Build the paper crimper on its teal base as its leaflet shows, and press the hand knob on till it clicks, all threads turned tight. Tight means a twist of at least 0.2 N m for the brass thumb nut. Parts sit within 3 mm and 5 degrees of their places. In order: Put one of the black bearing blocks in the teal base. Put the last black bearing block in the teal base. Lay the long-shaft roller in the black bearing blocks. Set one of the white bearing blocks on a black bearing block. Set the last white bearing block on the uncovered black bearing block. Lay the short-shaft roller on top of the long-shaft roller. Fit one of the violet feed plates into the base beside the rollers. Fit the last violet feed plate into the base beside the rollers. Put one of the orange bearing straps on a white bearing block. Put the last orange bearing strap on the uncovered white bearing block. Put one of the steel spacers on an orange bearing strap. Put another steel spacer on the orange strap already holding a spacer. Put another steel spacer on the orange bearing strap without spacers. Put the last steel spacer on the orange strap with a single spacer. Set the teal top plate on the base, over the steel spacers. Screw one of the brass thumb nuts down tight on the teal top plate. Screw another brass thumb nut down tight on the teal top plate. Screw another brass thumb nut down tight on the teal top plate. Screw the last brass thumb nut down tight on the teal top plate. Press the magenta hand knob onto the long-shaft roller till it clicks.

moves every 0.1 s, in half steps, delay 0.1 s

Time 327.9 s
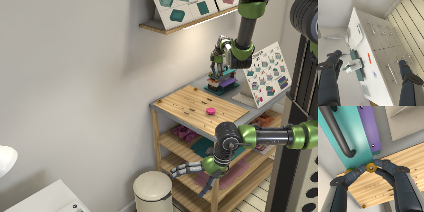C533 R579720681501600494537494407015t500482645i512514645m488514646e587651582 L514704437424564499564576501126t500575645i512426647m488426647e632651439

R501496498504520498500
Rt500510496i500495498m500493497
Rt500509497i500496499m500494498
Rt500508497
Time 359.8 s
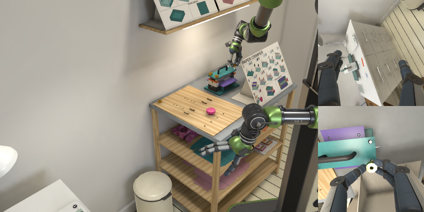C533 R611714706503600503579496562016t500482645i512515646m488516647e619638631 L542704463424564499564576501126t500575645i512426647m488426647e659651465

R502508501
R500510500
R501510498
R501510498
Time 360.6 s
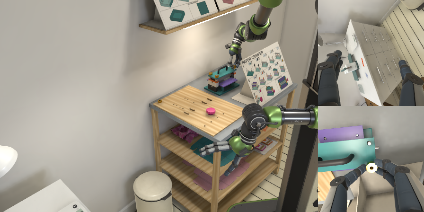C533 R612718707503600502579496562016t500482645i512515646m488516647e619635634 L542704463424564499564576501126t500575645i512426647m488426647e659651465

hold
hold
hold
R498500496500514500500i500495498m500491497
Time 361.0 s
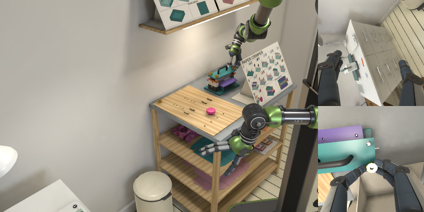C533 R612719707503600502579496561016t500483645i512515646m488517647e619635635 L542704463424564499564576501126t500575645i512426647m488426647e659651465

R498500496503534500500
R498500496503570500500
R498500496503600500500m500491496
R500500497502620501500i500494498
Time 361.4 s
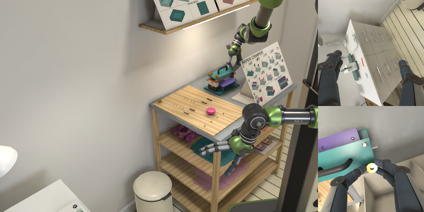C533 R612719707504600502591495541015t500483645i512515646m488516647e619638631 L542704463424564499564576501126t500575645i512426647m488426647e659651465

R500500497502630501500t500507498
R500500497500634503500t500508497i500493497m500491496
R500500497502634501500t500509497m500490497
R500500497502634501500i500493497
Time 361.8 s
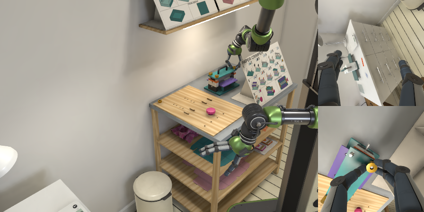C533 R612720707505600499595495469015t500483645i512515646m488515646e619646619 L542704463424564499564576501126t500575645i512426647m488426647e659651465

R500500497502634501500t500510496i500492497m500490496
R500500497503632503500m500490496
R500500497504626501500
R498500499504592501500t500512496
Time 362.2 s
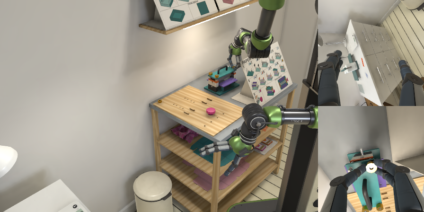C533 R612720707503600496555495417015t500483645i512514645m488514646e616651609 L542704463424564499564576501126t500575645i512426647m488426647e659651465

Rt500513495i500492497m500490496
hold
hold
Ri500491497
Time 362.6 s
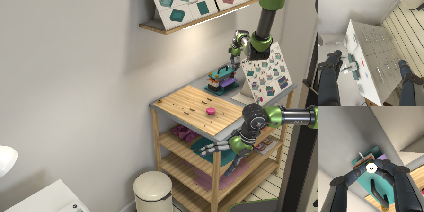C533 R612720707501600497518497402014t500483644i512514645m488514646e615652606 L542704463424564499564576501126t500575645i512426647m488426647e659651465

hold
R498498496500494500500t500507498i500495498m500494498
R498498496500480500500t500501500i500499500m500499500
R498498496500454500500t500499500i500501500m500501500
R498498496498418499500t500498500i500502500m500503500
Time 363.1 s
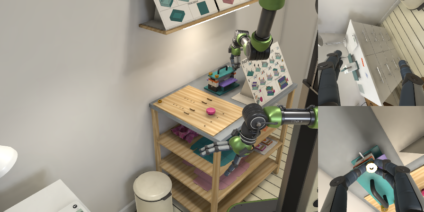C533 R612720707501600497522497402015t500482645i512515646m488515646e615652606 L542704463424564499564576501126t500575645i512426647m488426647e659651465

R498498496498390499500t500498500i500503500
R498498496500370500500
R498496499500362503500t500500499
R498494499500360503500
